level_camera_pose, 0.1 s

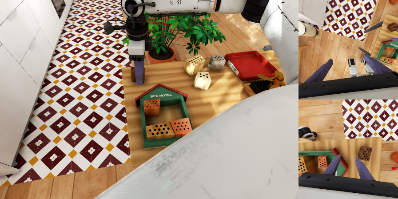R -35 406 439, 1 100 -2, 4 2 100, 61. L -350 156 160, 0 100 0, 83 0 56, 128. Base. Head -34 52. Camera 1269, 0 79 62, 100 0 0
R491602360501600498504502600061 L412539290500600500583500556128 B500500500 E500500

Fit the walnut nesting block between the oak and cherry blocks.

R486603373500600500511500599061
